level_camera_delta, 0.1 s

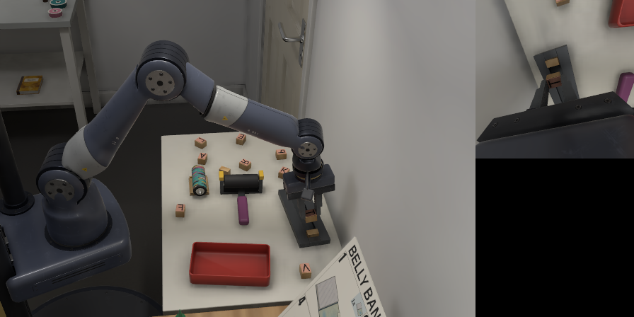R 187 933 977, 13 99 3, -97 13 -18, 27. Base. Camera 1000, 1 62 78, 100 -1 0

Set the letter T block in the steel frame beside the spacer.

R501513495499498500489 B500500500
